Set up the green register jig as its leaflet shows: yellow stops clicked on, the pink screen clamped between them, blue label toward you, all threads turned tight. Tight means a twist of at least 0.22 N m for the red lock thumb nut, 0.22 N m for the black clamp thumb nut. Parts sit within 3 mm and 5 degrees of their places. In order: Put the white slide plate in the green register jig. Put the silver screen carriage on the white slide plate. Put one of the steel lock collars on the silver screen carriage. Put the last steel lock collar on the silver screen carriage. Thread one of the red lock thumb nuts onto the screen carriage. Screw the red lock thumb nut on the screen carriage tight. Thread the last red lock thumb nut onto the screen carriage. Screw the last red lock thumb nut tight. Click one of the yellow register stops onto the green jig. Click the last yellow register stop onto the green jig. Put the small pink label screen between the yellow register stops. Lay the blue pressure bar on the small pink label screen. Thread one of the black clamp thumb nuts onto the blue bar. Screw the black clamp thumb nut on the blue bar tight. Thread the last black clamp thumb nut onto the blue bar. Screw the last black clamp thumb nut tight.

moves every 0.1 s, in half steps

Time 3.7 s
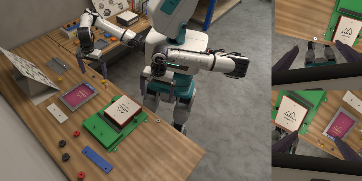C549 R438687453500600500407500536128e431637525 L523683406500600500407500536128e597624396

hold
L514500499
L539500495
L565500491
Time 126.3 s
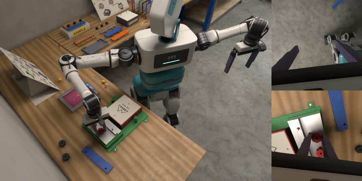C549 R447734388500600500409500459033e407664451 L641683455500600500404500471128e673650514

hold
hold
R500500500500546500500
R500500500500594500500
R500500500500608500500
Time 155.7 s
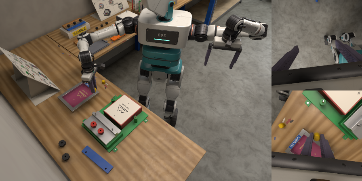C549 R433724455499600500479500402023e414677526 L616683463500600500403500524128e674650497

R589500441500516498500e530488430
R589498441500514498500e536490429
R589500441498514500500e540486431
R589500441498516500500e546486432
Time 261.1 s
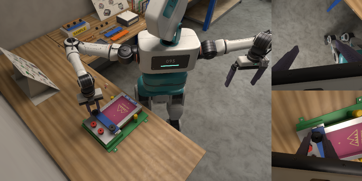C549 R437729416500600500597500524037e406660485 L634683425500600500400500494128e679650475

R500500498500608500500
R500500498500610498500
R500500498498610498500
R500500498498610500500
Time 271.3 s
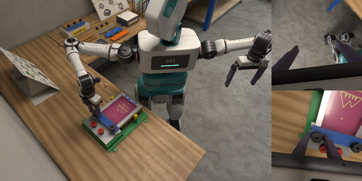C549 R437729416500600500586500449048e406660485 L634683425500600500400500494128e679650475

R500500500500402500500
R500500500500402500500
R500500500500400500500
R500500500500400500500
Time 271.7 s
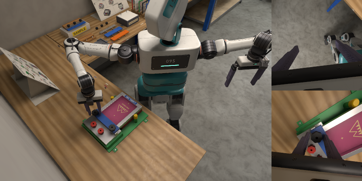C549 R437729416500600500598500522048e406660485 L634683425500600500400500494128e679650475

R500500500500402500500e500504498
R500500500500402500500
R500500500500402500500
R500500500500402502500
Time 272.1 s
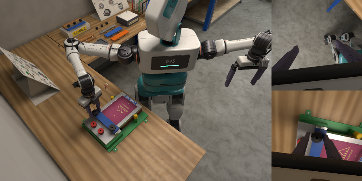C549 R437729416500600500556500583048e406660485 L634683425500600500400500494128e679650475

R500500500500408502460e498506502
R500500500500440500460
R500500500500476498460
R500500500
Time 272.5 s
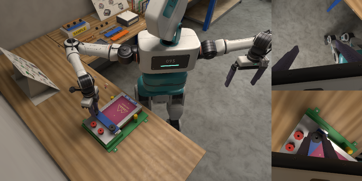C549 R437729416500600500523500597035e406661485 L634683425500600500400500494128e679650475

R500500498500500500464
hold
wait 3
R500500500500546500500
R500500500500592500500
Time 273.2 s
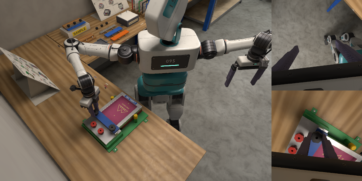C549 R437729416500600500545500589035e406660485 L634683425500600500400500494128e679650475

R500500500500606500500
R500500498500606500500
R500500498500606500500e498504502
R500500500500602500500
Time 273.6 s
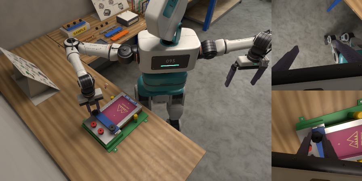C549 R437729416500600500596500529035e406660485 L634683425500600500400500494128e679650475

R500500500500576500500
R500500500500550500500
R500500500500538500500
R500500500500536500500
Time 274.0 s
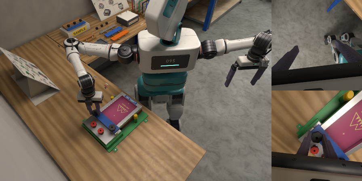C549 R437729416500600500600500490035e406660485 L634683425500600500400500494128e679650475

R500500500500534500500
R500500500500540498500
R500500500500566498500
R500500500500592498500e500504502
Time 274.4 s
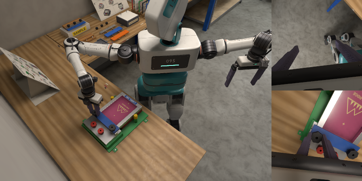C549 R437729416500600500586500449035e406659485 L634683425500600500400500494128e679650475

R500500498500604498500
R500500498498600498500
R500500498498576498500
R500500500498552498500
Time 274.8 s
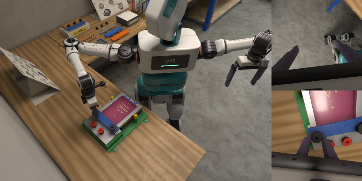C549 R437729416500600500540500408035e406660484 L634683425500600500400500494128e679650475

R500500500500486500500
hold
hold
hold
hold
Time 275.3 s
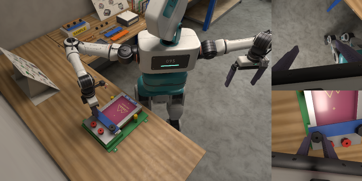C549 R437729416500600500548500412035e406659485 L634683425500600500400500494128e679650475

R500500500500514500500
R500500500500526500500
R500500500500522500500
R500500500500512500500
